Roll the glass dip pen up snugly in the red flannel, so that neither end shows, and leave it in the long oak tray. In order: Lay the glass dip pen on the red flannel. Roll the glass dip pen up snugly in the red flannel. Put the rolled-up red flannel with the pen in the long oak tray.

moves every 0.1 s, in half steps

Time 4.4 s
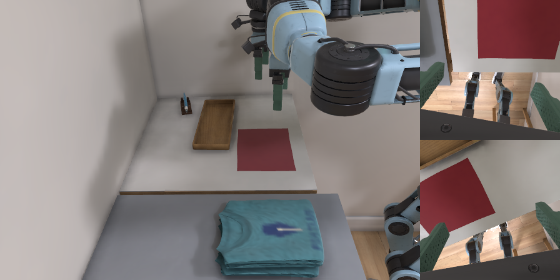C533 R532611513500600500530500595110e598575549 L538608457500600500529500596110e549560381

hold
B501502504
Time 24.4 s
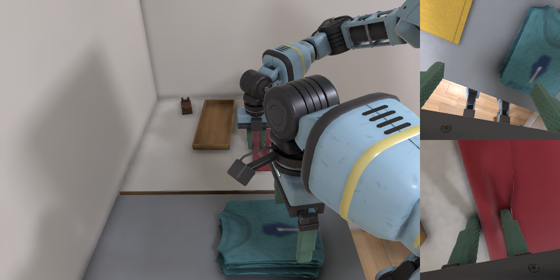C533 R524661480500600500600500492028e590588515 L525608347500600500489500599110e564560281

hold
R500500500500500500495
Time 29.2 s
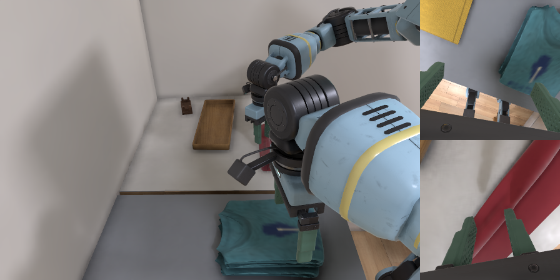C533 R529654479500600500568500573037e593583519 L525608347500600500489500599110e565560281

R494502500500432500500
R496508500500460500500
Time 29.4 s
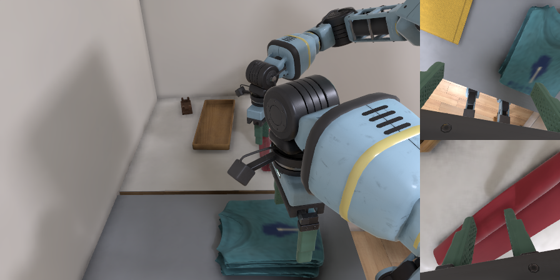C533 R528654479500600500550500587037e593583519 L525608347500600500489500599110e565560281

R498518500
R502522500
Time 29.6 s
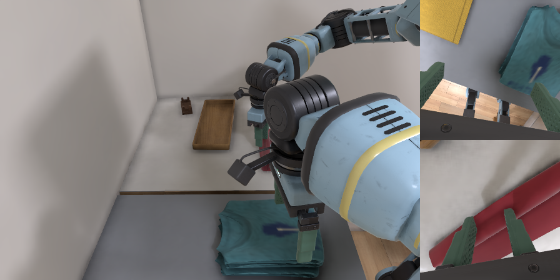C533 R528656479500600500548500588037e592584518 L525608347500600500489500599110e565560281

R510522499
R528514498
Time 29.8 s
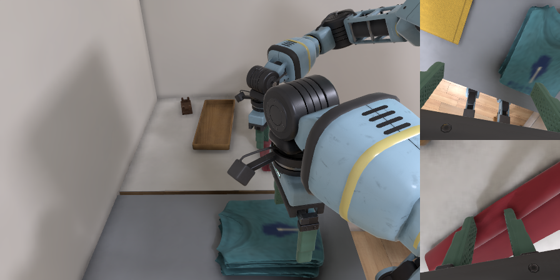C533 R529658479500600500548500588037e592584518 L525608347500600500489500599110e565560281

R546504497
R556504496
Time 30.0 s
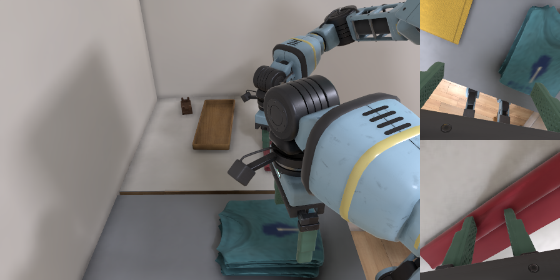C533 R535658479500600500548500588037e595583520 L525608347500600500489500599110e565560281

R556504496
R558504496498500500497
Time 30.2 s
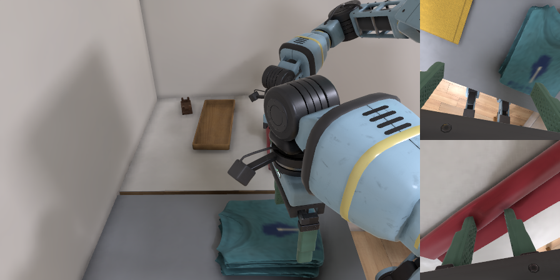C533 R541658478499600500548500588037e598580522 L525608347500600500489500599110e565560281

R554500496500500498509
R534486500
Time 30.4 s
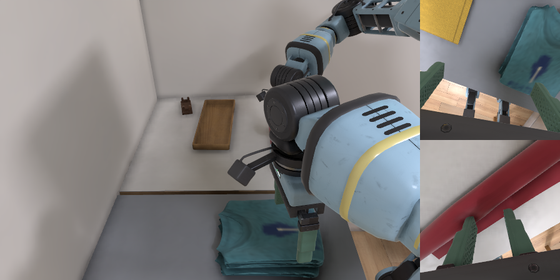C533 R545658478500600500548500588036e601577523 L525608347500600500489500599110e564560281

R512470501
R500474500500500500500
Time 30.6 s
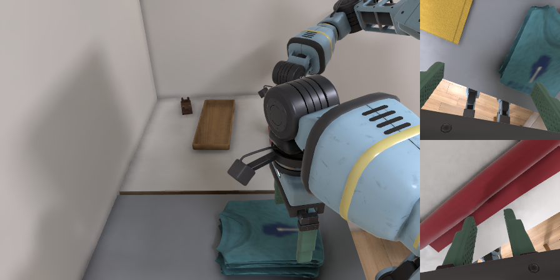C533 R546654478500600500548500588036e602574524 L525608347500600500489500599110e564560281

R500490498
hold
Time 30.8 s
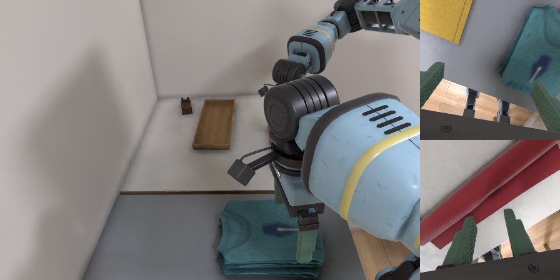C533 R546654478500600500548500588036e602574524 L525608347500600500489500599110e564560281

hold
hold
hold
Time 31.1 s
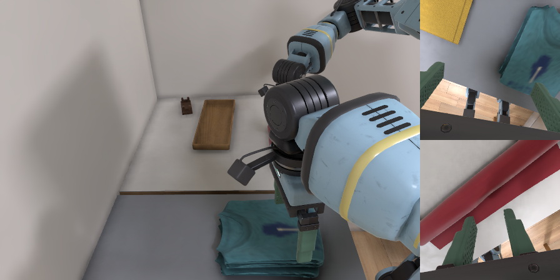C533 R546654478500600500548500588036e602574524 L525608347500600500489500599110e565560281

R480500501
R460500503
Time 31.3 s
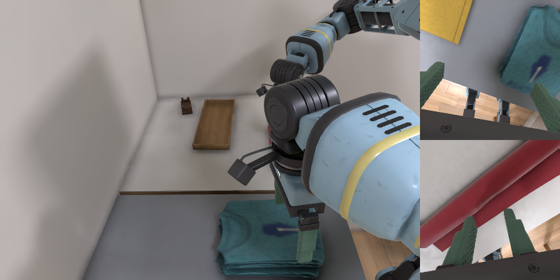C533 R545654478500600500548500588036e602575524 L525608347500600500489500599110e565560281

R450500503e473520488
R452500503
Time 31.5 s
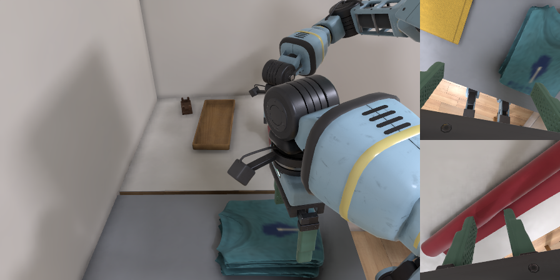C533 R540654478500600500548500588036e599577522 L525608347500600500489500599110e565560281

R470508502
R490518501
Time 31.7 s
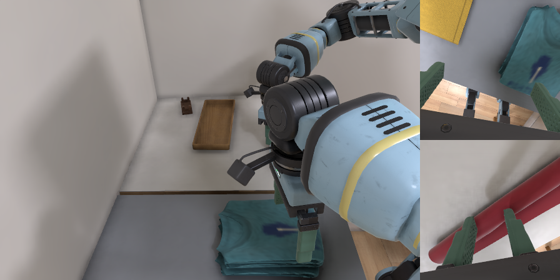C533 R536654479500600500548500588036e596579521 L524608347500600500489500599110e565560281

R502524500
R510522499
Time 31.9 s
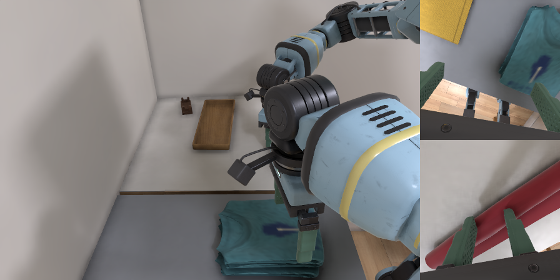C533 R536657479500600500548500588036e596580521 L525608347500600500489500599110e565560281

R528512498
R546504497
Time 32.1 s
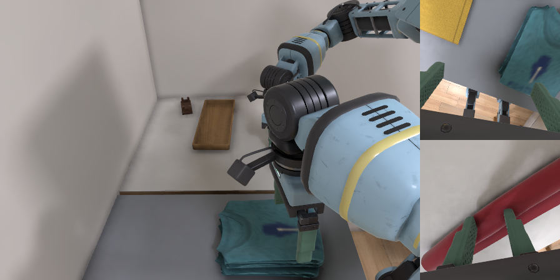C533 R539658478500600500548500588036e597580521 L524608347500600500489500599110e565560281

R556504496
R558504496
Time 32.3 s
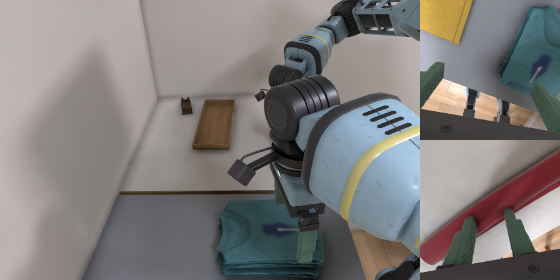C533 R545658478500600500548500588036e600577523 L525608347500600500489500599110e565560281

R560504496
R556500496
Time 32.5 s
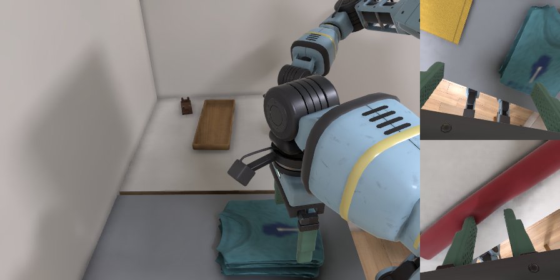C533 R551658477500600500548500588036e603574524 L525608347500600500489500599110e565560281

R534486498
R512470499500506500510
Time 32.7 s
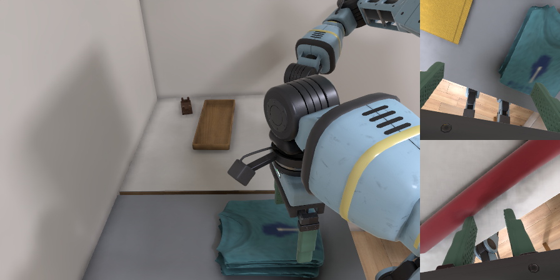C533 R554656477500600500548500587037e605571525 L525608347500600500489500599110e565560281

R494472500500530500500
R488488503500558498500
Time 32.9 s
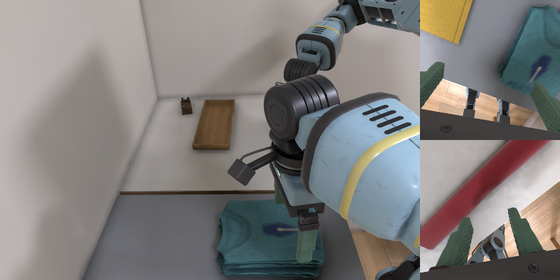C533 R553653477500600500561500579046e606569526 L525608347500600500489500599110e565560281

R482496501500578498500
R480494501500588500500
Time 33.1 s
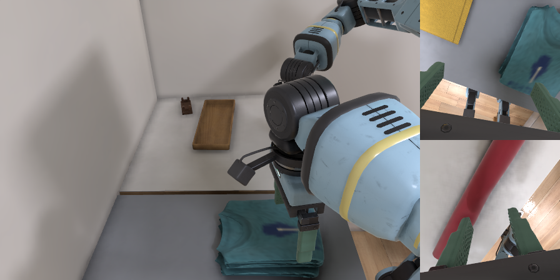C533 R551653477500600500582500557046e605570525 L525608347500600500489500599110e564560281

R480492501500590500500
R482494501500586500500
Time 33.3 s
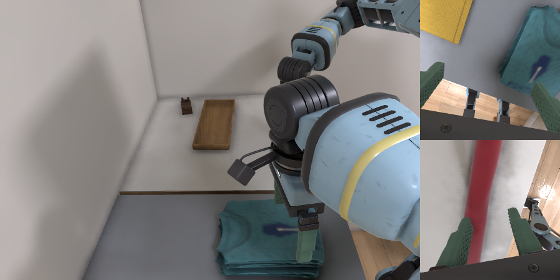C533 R550652478500600500594500534046e604571525 L525608347500600500489500599110e565560281

R484494501500574500500
R488496501500558500500
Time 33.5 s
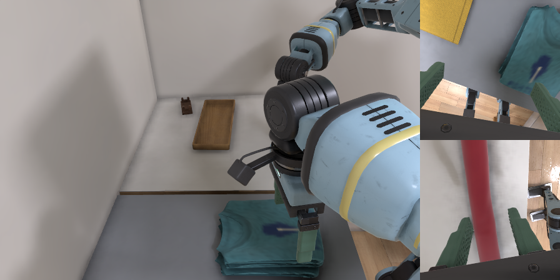C533 R548651478500600500600500506046e604572525 L525608347500600500489500599110e565560281

R492498501500532500500
hold
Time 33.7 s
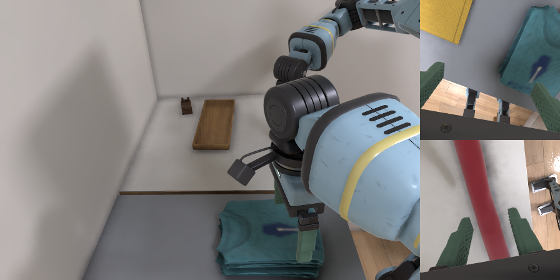C533 R547651478500600500600500492046e603572525 L525608347500600500489500599110e565560281

R500500500500502500500
hold
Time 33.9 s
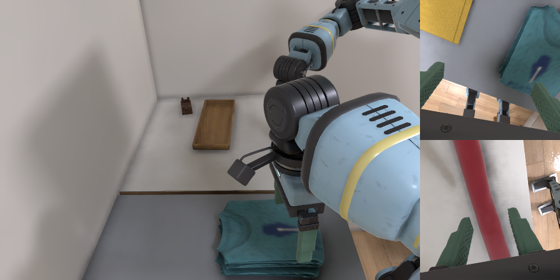C533 R547651478500600500600500491046e603572525 L525608347500600500489500599110e565560281

hold
R498524500
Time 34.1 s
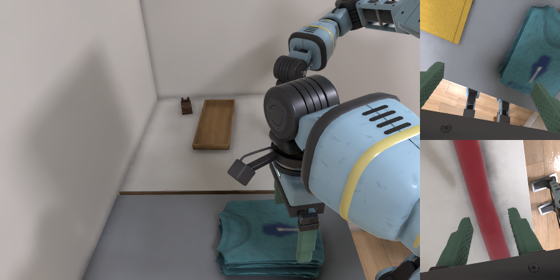C533 R547651478500600500600500491046e603572525 L525608347500600500489500599110e565560281

R496546500
R496550500
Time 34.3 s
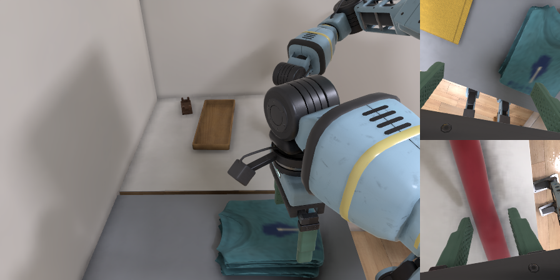C533 R546657478500600500600500491046e602575524 L525608347500600500489500599110e565560281

R496536500
R498520500
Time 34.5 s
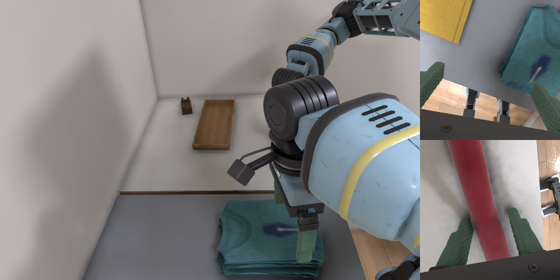C533 R546660478500600500600500491046e602577523 L525608347500600500489500599110e565560281

hold
hold
